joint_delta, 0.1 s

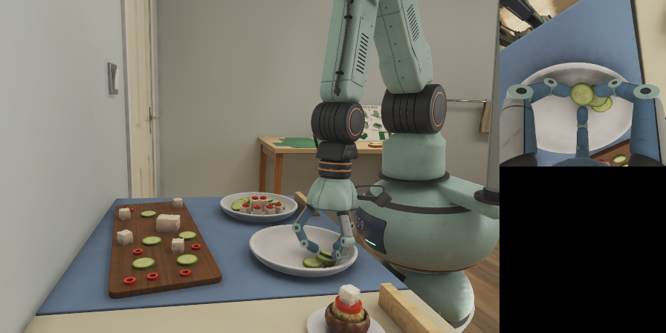R joints -33 24 138 -1 9 0, 261 203 18, 2 9 -100, 83 55 7, 40, tips 0 -28 132, 24 14 132, -24 14 133. Torso joints 291. Base. Camera 525 780 309, -17 -96 -20, -98 17 3

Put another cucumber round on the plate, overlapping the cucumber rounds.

R500494501500505500501t500499501i500500500m500500500
